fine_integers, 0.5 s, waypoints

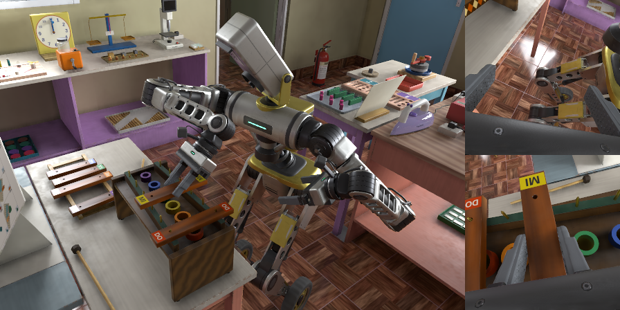R 497 10 989, 72 -18 -67, -24 -97 0, 37. L 245 239 959, -1 -85 -52, -100 -1 3, 110. Base. Camera 1016 625 1599, -66 -53 -53, -64 77 4
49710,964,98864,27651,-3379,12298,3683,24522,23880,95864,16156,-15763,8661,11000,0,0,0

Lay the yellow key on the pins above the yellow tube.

49908,885,97569,27648,-3339,12183,0,24498,23893,95873,16155,-15762,8660,11000,1,2,3
